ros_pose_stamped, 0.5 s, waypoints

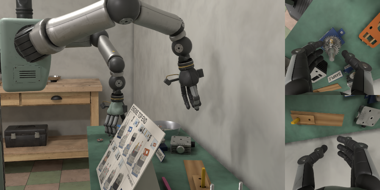R 649 -349 266, 26 -3 -96, 27 96 4, 25, tips 0 -23 145, 23 21 147, 0 20 147, -23 21 147. L 439 -22 88, 1 0 -100, 84 54 1, 50, tips 0 34 145, 23 -33 147, 0 -33 146, -23 -33 147. Base. Camera -10 -1405 512, 38 91 -17, 92 -38 1
right_pose: {position: {x: 0.6486, y: -0.3494, z: 0.2661}, orientation: {x: 0.139, y: 0.981, z: 0.004, w: 0.134}}
right_gripper: {position: 0.0254}
right_thumb: {thumb_x: 0.0000, thumb_y: -0.0228, thumb_z: 0.1446}
right_index: {index_x: 0.0230, index_y: 0.0206, index_z: 0.1469}
right_middle: {middle_x: 0.0000, middle_y: 0.0203, middle_z: 0.1469}
right_ring: {ring_x: -0.0230, ring_y: 0.0209, ring_z: 0.1468}
left_pose: {position: {x: 0.4392, y: -0.0224, z: 0.0884}, orientation: {x: 0.480, y: 0.877, z: 0.002, w: 0.003}}
left_gripper: {position: 0.0500}
left_thumb: {thumb_x: 0.0000, thumb_y: 0.0344, thumb_z: 0.1448}
left_index: {index_x: 0.0230, index_y: -0.0327, index_z: 0.1469}
left_middle: {middle_x: 0.0000, middle_y: -0.0332, middle_z: 0.1463}
left_ring: {ring_x: -0.0230, ring_y: -0.0325, ring_z: 0.1465}
base: {forward: 0.0000, left: 0.0000, turn_left: 0.000}

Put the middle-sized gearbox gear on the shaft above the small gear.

right_pose: {position: {x: 0.6484, y: -0.3493, z: 0.2663}, orientation: {x: 0.139, y: 0.981, z: 0.004, w: 0.134}}
right_gripper: {position: 0.0250}
right_thumb: {thumb_x: 0.0000, thumb_y: -0.0233, thumb_z: 0.1444}
right_index: {index_x: 0.0230, index_y: 0.0204, index_z: 0.1469}
right_middle: {middle_x: 0.0000, middle_y: 0.0202, middle_z: 0.1469}
right_ring: {ring_x: -0.0230, ring_y: 0.0202, ring_z: 0.1469}
left_pose: {position: {x: 0.4670, y: 0.0138, z: 0.1685}, orientation: {x: 0.366, y: 0.931, z: 0.002, w: 0.004}}
left_gripper: {position: 0.0662}
left_thumb: {thumb_x: 0.0000, thumb_y: 0.0427, thumb_z: 0.1447}
left_index: {index_x: 0.0230, index_y: -0.0410, index_z: 0.1469}
left_middle: {middle_x: 0.0000, middle_y: -0.0413, middle_z: 0.1463}
left_ring: {ring_x: -0.0230, ring_y: -0.0409, ring_z: 0.1465}
base: {forward: 0.0001, left: 0.0000, turn_left: 0.000}
